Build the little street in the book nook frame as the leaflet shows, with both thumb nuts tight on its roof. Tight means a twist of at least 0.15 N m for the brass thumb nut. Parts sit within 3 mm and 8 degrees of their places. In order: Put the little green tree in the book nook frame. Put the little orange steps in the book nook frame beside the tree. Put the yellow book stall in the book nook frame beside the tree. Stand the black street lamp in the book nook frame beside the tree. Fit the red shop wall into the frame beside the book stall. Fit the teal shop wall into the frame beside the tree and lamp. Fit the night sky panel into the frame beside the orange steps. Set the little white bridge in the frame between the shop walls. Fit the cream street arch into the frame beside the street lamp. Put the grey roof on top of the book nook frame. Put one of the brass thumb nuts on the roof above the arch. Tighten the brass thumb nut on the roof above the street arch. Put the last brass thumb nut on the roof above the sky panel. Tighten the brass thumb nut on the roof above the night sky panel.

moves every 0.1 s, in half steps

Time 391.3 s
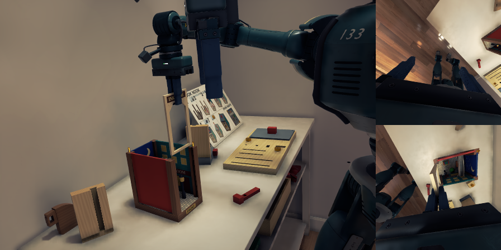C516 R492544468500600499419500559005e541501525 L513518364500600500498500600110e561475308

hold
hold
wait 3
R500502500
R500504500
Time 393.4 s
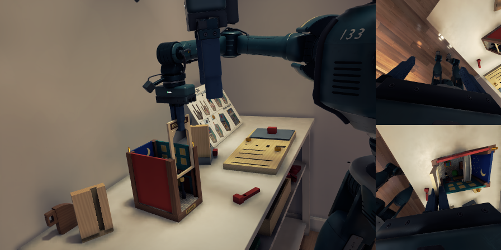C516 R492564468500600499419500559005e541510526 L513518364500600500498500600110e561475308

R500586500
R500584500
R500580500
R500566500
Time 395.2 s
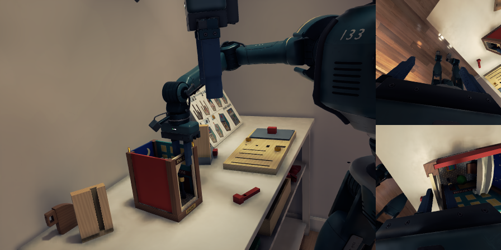C516 R492591468499600499420500559028e539520526 L513518364500600500498500600110e561475308

hold
R500492500
R500476500
R498450500
R498422500
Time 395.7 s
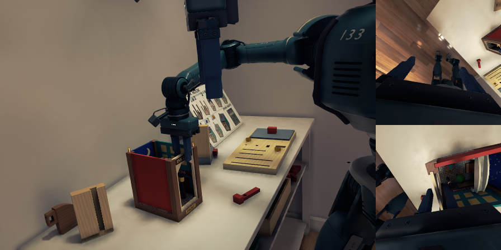C516 R492586468499600499419500559028e540518526 L513518364500600500498500600110e561475308

R508406512500502500500e516456514
R523400533500508500500
R545430561500518500500
R562480585500526500500
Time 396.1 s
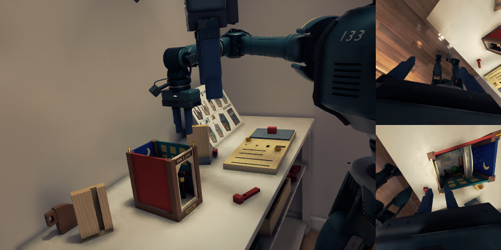C516 R495568473499600499422500562028e547510533 L512518364500600500498500600110e561476308

R572520602500530498500
R576534606500530498500
R576538606500530500500
R576538606500530500500
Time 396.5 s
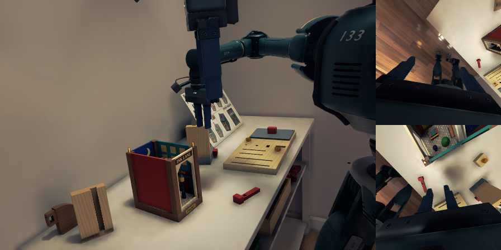C516 R513572497498600499439500580028e570515547 L513518364500600500498500600110e561476308

R576536604500530498500
R576536604500530498500
R574536606500530498500
R574536606500530500500
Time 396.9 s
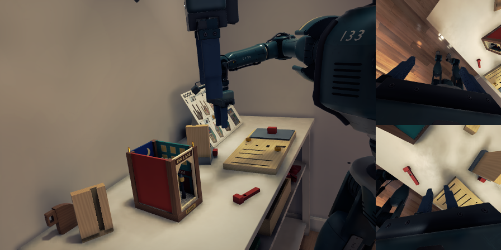C516 R529580519499600499458501591028e597519552 L513518364500600500498500600110e561476308

R574536606500530500500
R574536604500530500500e602506482
R574536606502532498500e590506480
R574536606502532500500e579508476
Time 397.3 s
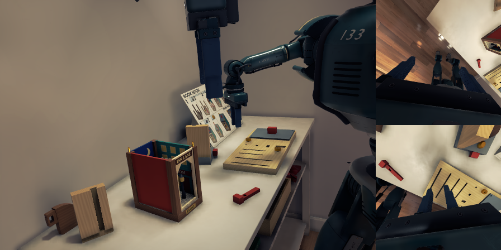C516 R545588542499600499480501598028e619521549 L513518364500600500498500600110e561476308

R574536606502530500500
R574536606500530500500
R576536606500530498500e542504481
R574534606502530500500e530510485
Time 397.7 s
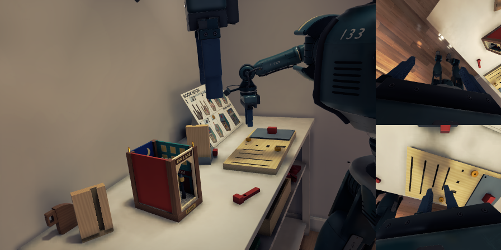C516 R561596564499600499502501600028e631521544 L513518364500600500498500600110e561475308

R574536606502530500500e518508490
R576536606500530498500e506508496
R574536606500530500500e498514500
R572534606502530500500e488518504
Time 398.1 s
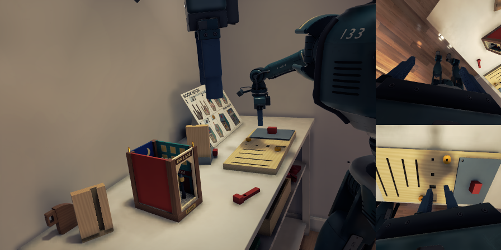C516 R577603586499600499524501597028e634524543 L513518364500600500498500600110e561475308

R572534602502530500500e478520509
R564530593502526500500e468520513
R552524577502520498500e466518511
R533514555502514498500e466514513
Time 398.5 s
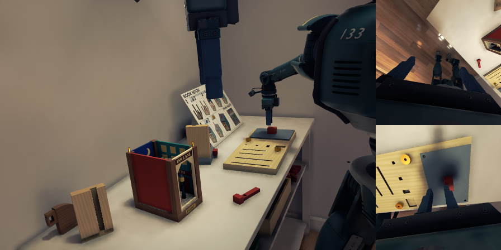C516 R592610606499600500543501590028e628528545 L513518364500600500498500600110e561475308

R519510532502510500500
R510504516
R504502508
hold
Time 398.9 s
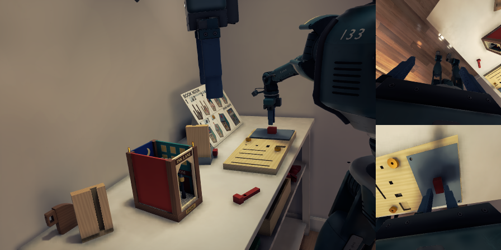C516 R595611610498600501547500588028e625529546 L513518364500600500498500600110e561475308

hold
hold
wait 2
R500500500500502500516
hold
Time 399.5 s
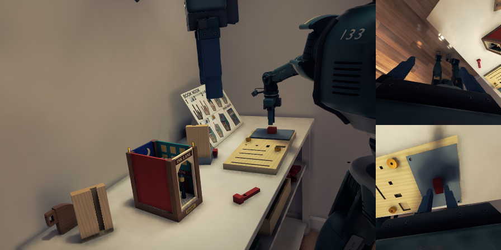C516 R595611610499600501547500588029e625529546 L513518364500600500498500600110e561475308

hold
hold
hold
hold
R500512500
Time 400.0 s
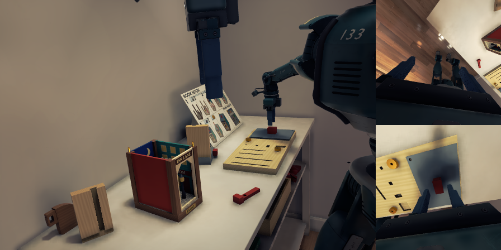C516 R595611610499600501547500588044e625529546 L513518364500600500498500600110e561475308

R502534498498500498500
R500546500
R498544500
R498532500
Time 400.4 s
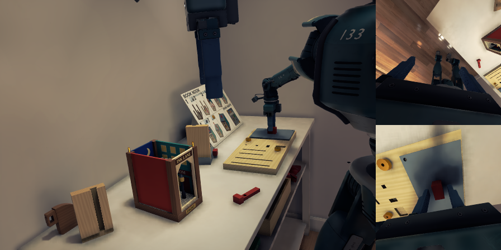C516 R595619610499600500547500588044e620533547 L513518364500600500498500600110e561475308

R502518500
R500508500
hold
hold
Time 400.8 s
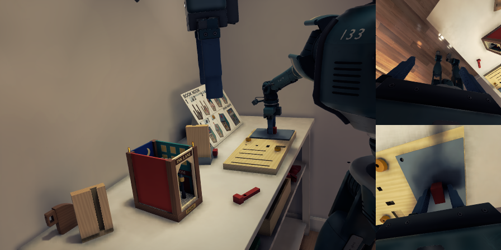C516 R595622610499600500547500588044e619535547 L513518364500600500498500600110e561475308

R500500500
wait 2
R500500500500502500460
R500500500500502500460
R500500500500500500460
R500500500500500500466
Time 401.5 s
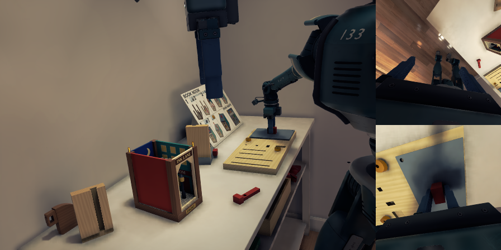C516 R595622610499600500548500588025e619535547 L513518364500600500498500600110e561475308

hold
hold
R500490500
R500470500
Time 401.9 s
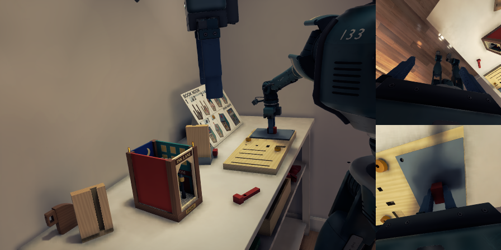C516 R595622610499600500548500588023e620534547 L513518364500600500498500600110e561475308

R500442500e526470497
R502416498e534462497
R496396494e540452491
R486382486e540452489
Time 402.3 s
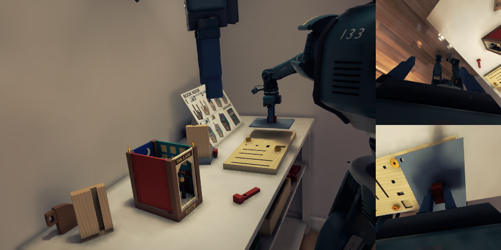C516 R595605610499600500548500588023e626526546 L513518364500600500498500600110e561475308

R467392465
R445418437500502500500
R426446416
R416466406498504500500e512488494
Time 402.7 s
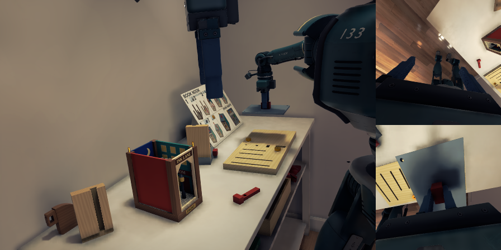C516 R584586598500600501549499587023e634518543 L513518364500600500498500600110e561475308

R412480402e498498502
R410484400e490500508
R410482400498502500500e478498511
R412482400498504500500e468500517
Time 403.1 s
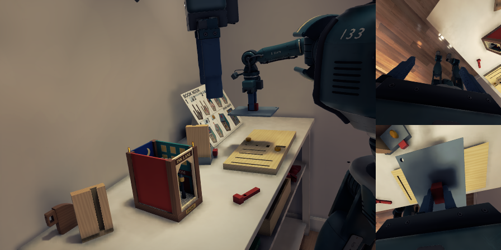C516 R568583580500600501550499587023e632517544 L513518364500600500498500600110e561475308

R412482402498504502500
R412482404498504502500
R412482402
R414482402498502500500
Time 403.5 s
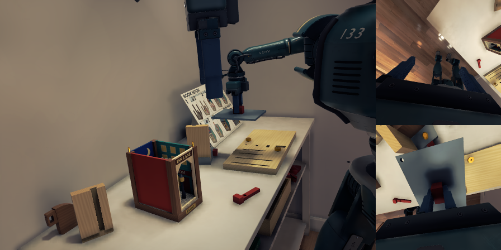C516 R546578557500600500553500585023e621517548 L513518364500600500498500600110e561475308

R414480402498504500500
R412480404
R412480404500502500500
R414482404500502500500
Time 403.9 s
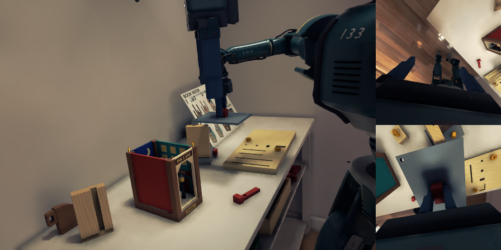C516 R528575537500600499554501584023e601517552 L513518364500600500498500600110e561475308

R414482402500504500500
R414482404
R412480404498504500500e383496475 Le502500500
R412480404
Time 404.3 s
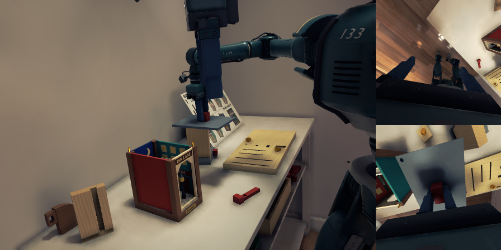C516 R509571516501600499556501583023e577518549 L513518364500600500498500600110e561475308

R412478404500502502500
R414482404500502500500
R418484408500504500500
R424484414
